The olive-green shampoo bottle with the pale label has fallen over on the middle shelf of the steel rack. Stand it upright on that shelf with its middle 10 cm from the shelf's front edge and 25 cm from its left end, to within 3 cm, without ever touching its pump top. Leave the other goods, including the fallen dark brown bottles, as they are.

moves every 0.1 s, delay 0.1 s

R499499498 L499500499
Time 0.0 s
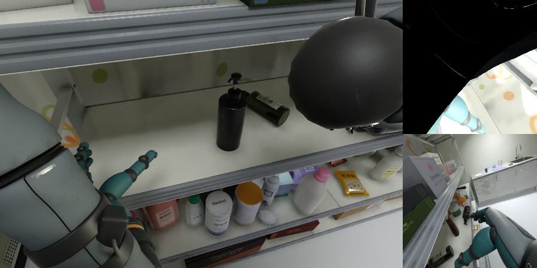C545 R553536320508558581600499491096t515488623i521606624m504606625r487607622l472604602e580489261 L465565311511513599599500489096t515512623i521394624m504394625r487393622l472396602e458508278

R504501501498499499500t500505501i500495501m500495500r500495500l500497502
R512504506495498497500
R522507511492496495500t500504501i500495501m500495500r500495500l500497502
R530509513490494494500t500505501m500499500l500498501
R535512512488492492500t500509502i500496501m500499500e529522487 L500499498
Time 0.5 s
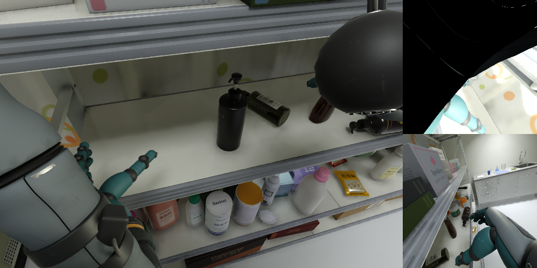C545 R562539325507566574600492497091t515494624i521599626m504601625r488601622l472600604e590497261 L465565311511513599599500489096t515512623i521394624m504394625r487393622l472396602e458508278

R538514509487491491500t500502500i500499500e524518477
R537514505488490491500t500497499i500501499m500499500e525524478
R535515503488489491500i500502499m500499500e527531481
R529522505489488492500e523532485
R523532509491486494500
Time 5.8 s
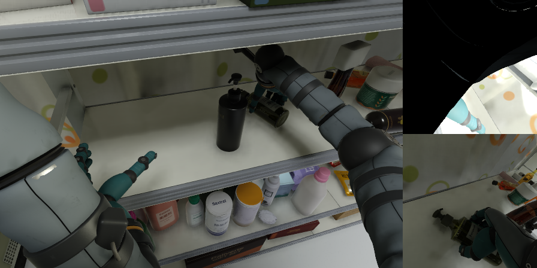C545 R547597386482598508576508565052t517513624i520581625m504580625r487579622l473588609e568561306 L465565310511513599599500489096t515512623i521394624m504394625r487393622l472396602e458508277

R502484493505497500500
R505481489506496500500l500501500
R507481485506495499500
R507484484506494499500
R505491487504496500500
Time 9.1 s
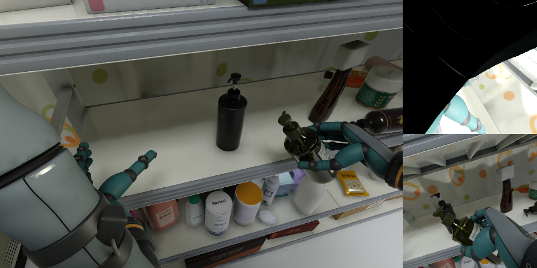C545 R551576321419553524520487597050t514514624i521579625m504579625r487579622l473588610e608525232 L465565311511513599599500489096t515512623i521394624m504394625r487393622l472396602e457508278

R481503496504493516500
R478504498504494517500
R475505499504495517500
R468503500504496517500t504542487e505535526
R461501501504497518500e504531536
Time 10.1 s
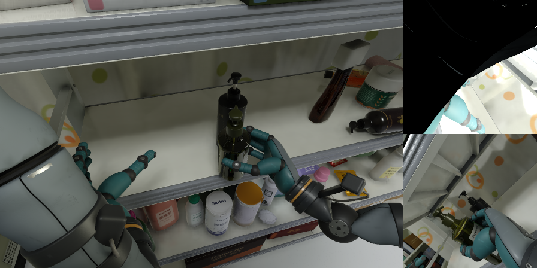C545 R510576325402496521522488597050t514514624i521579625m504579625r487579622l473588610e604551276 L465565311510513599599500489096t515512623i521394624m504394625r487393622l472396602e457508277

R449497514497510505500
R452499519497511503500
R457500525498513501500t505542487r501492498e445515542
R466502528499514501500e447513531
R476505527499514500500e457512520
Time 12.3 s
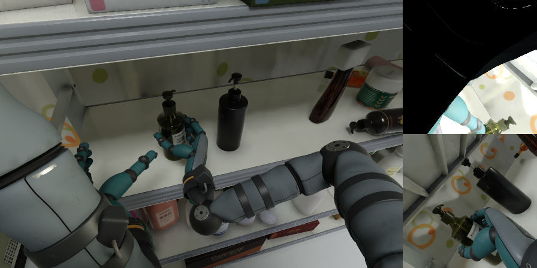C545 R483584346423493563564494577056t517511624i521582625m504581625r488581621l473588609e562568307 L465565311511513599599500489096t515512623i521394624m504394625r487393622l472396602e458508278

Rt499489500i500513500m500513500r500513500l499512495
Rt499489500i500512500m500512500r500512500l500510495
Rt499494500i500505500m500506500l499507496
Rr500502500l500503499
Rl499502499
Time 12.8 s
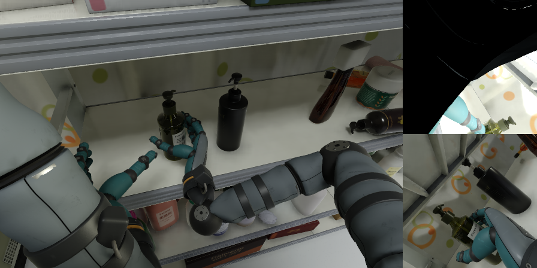C545 R483584346423493563564494577083t515498625i522596625m504595625r488596621l473599605e562568307 L465565311511513599599500489096t515512623i521394624m504394625r487393622l472396602e458508278

R504498495l499500500
R511496490500500501500l500498501
R518495482500500503500l500497501
R524495474500501505500l500497502
R528496472500501505500l500497502
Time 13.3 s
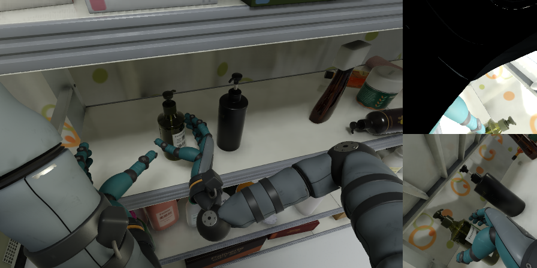C545 R489582340423491564564496577083t515498625i522596625m504595625r488596621l472599605e568569304 L465565311511513599599500489096t515512623i521394624m504394625r487393622l472396602e458508278

R529496474500501504500l500498501
R526496479
R521497484
R512498490
R504499496500500501500
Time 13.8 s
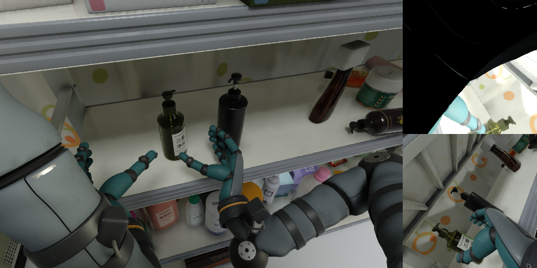C545 R502580329425488565565500576083t515498625i522596625m504595625r488596621l473593608e578568300 L465565311511513599599500489096t515512623i521394624m504394625r487393622l472396602e458508278

hold
hold
hold
hold
hold
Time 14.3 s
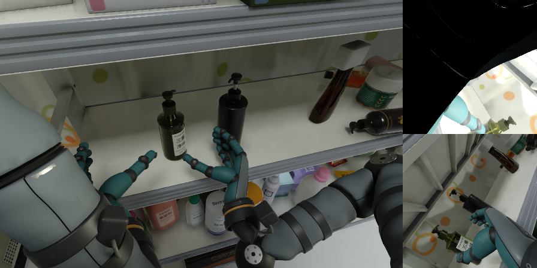C545 R503580329425488565565500576083t515498625i522596625m504595625r488596621l473593608e578568299 L465565311511513599599500489096t515512623i521394624m504394625r487393622l472396602e458508278

R499500498
hold
R499500499
hold
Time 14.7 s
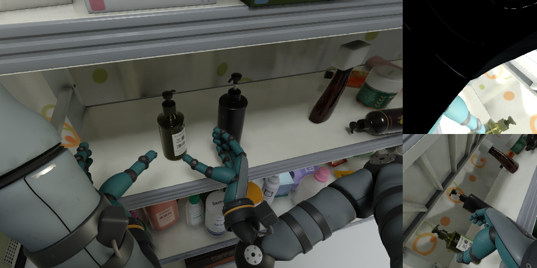C545 R503580329425488565565500576083t515498625i522596625m504595625r488596621l473593608e578569299 L465565311511513599599500489096t515512623i521394624m504394625r487393622l472396602e458508278

hold
hold
hold
hold
hold
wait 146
done
